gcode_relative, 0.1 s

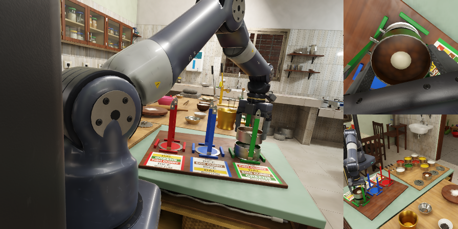R 520 -407 109, 1 0 -100, -69 -72 0, 95. Base. Camera -231 -127 316, 98 3 -22, 5 -99 9

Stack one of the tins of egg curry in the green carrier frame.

G91 G1 X0.2 Y-0.1 Z-4.8 A0.0 B0.0 C0.0 S84.0
